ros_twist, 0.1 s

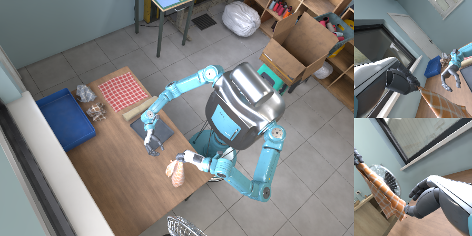R 562 -95 174, -19 96 -23, 98 20 6, 25, tips 15 28 124, 21 67 125, 4 69 125. L 563 45 373, 27 -42 -87, -46 74 -50, 0, tips 9 -40 124, 21 -42 122, 9 -52 128. Base. Camera 948 261 1505, -39 -31 -87, -78 61 13

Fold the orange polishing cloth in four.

right_twist: {linear: {x: -0.013, y: 0.073, z: -0.003}, angular: {x: -0.19, y: 0.47, z: -0.06}}
right_gripper: {position: 0.023}
right_thumb: {thumb_x: 0.000, thumb_y: 0.050, thumb_z: -0.007}
right_index: {index_x: 0.000, index_y: -0.032, index_z: -0.006}
right_middle: {middle_x: 0.000, middle_y: -0.010, middle_z: -0.009}
left_twist: {linear: {x: 0.000, y: 0.000, z: 0.000}, angular: {x: 0.00, y: 0.00, z: 0.00}}
left_gripper: {position: 0.000}
left_thumb: {thumb_x: 0.000, thumb_y: 0.000, thumb_z: 0.000}
left_index: {index_x: 0.000, index_y: 0.000, index_z: 0.000}
left_middle: {middle_x: 0.000, middle_y: 0.000, middle_z: 0.000}
cmd_vel: {linear: {x: 0.000, y: 0.000}, angular: {z: 0.00}}
